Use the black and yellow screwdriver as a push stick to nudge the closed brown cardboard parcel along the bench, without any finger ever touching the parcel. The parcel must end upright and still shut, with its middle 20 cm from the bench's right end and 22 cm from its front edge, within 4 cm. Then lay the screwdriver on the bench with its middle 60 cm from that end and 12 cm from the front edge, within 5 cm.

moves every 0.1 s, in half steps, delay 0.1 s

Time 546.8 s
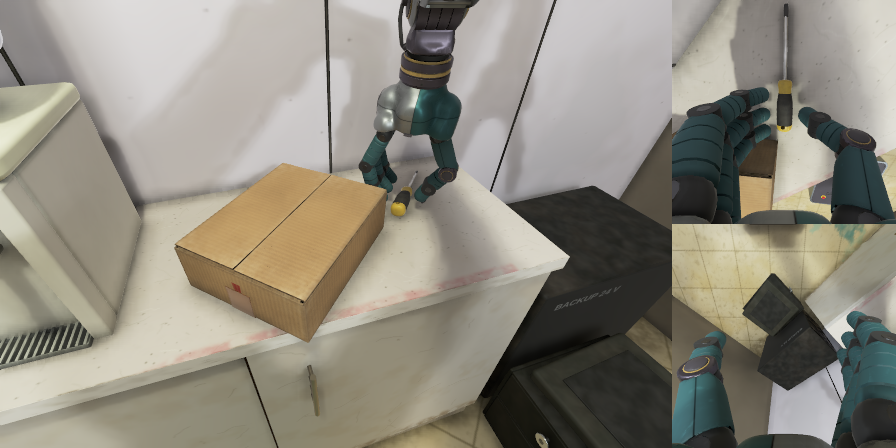C538 R638541314500600500412500548202t500381732i537616735m500616735r463616735e635406211 L535602405499599511592505461049t500540732i537463735m500463735r463463735e531478289

L500522496
L500514496
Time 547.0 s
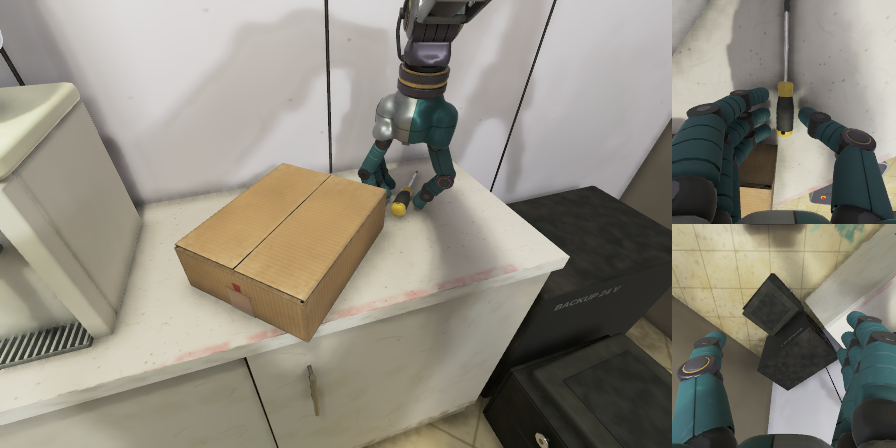C538 R638540314500600500412500548202t500381732i537616735m500616735r463616735e635406211 L535604405499599510592505461049t500540732i537463735m500463735r463463735e532481290

hold
L498502496
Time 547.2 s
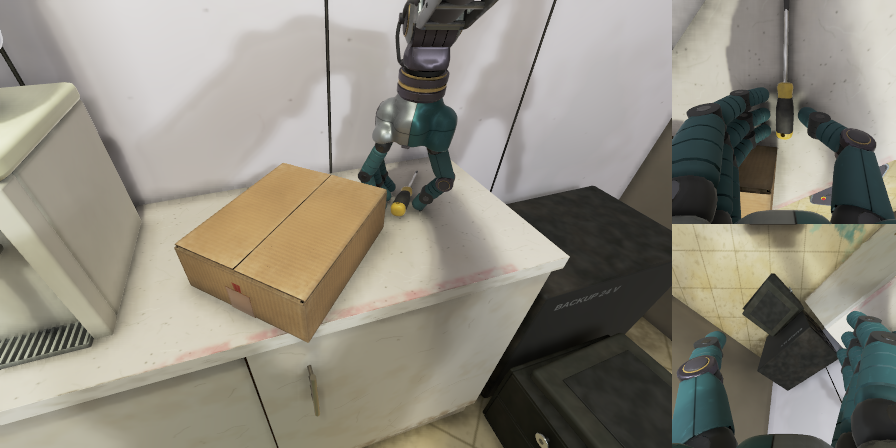C538 R638540314500600500412500548202t500381732i537616735m500616735r463616735e635406211 L535605405499599510592505461048t500540732i537463735m500463735r463463735e532484290

hold
L499502494500500502500
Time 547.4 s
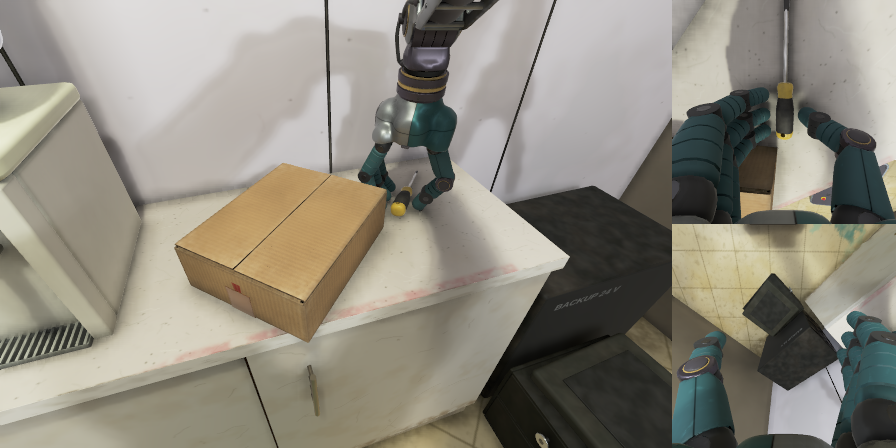C538 R638540314500600500412500548202t500381732i537616735m500616735r463616735e635406211 L535605405499599510592505461048t500540732i537463735m500463735r463463735e531484290

hold
Lt500501500
